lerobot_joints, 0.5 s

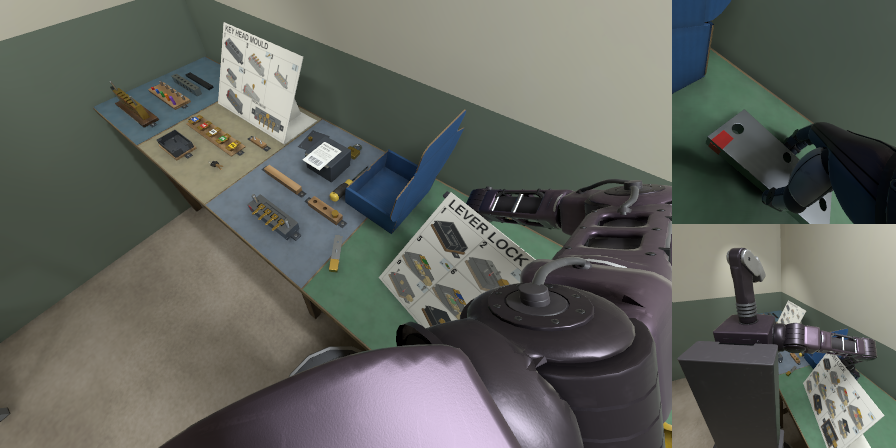R joints 39 75 -87 79 42 -45 111, 350 -537 16, -3 12 -99, 29 -95 -12, 48, tips 13 12 105, 20 73 105, 5 73 105, -8 35 47, -18 34 43. Torso joints 792. Base. Head -21 58. Camera 115 -29 676, 50 -19 -85, -36 -93 0
{"j1.pos": 39.4, "j2.pos": 75.2, "j3.pos": -86.8, "j4.pos": 78.6, "j5.pos": 41.5, "j6.pos": -45.1, "j7.pos": 110.6, "grip.pos": 60, "thumb_x.pos": 12.5, "thumb_y.pos": 12.4, "thumb_z.pos": 104.7, "index_x.pos": 19.7, "index_y.pos": 73.3, "index_z.pos": 105.4, "middle_x.pos": 4.9, "middle_y.pos": 73.3, "middle_z.pos": 105.1, "ring_x.pos": -8.1, "ring_y.pos": 34.9, "ring_z.pos": 47.3, "little_x.pos": -18.1, "little_y.pos": 34.2, "little_z.pos": 43.1, "t1.pos": 791.6, "forward.pos": 0.0, "left.pos": 0.0, "turn_left.pos": 0.0, "pan.pos": -21.4, "tilt.pos": 57.9}

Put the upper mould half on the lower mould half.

{"j1.pos": 43.2, "j2.pos": 83.4, "j3.pos": -83.6, "j4.pos": 89.9, "j5.pos": 44.8, "j6.pos": -52.3, "j7.pos": 106.8, "grip.pos": 41, "thumb_x.pos": 15.7, "thumb_y.pos": 48.9, "thumb_z.pos": 92.5, "index_x.pos": 18.6, "index_y.pos": 53.4, "index_z.pos": 103.5, "middle_x.pos": 4.4, "middle_y.pos": 53.3, "middle_z.pos": 101.0, "ring_x.pos": -9.1, "ring_y.pos": 35.9, "ring_z.pos": 46.4, "little_x.pos": -18.1, "little_y.pos": 35.1, "little_z.pos": 43.2, "t1.pos": 792.0, "forward.pos": 0.0, "left.pos": 0.1, "turn_left.pos": 0.0, "pan.pos": -21.3, "tilt.pos": 57.7}
